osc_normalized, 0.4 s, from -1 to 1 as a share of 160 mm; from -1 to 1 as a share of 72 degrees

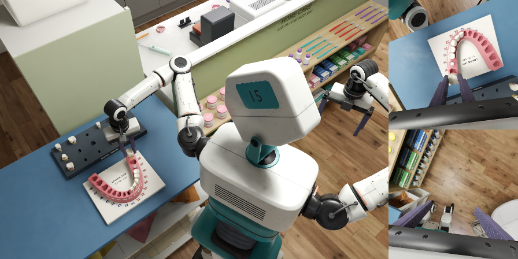R 412 -155 293, 0 0 -100, 0 -100 0, 128. L -17 518 138, -1 0 -100, -85 53 1, 28. Base. Camera -471 -140 1235, 50 35 -79, 54 -84 -4

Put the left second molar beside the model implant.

[0.000, 0.000, 0.000, 0.000, 0.000, 0.000, -1.00, -0.006, -0.005, -0.081, -0.002, -0.007, 0.007, 0.99, 0.000, 0.000, 0.000]
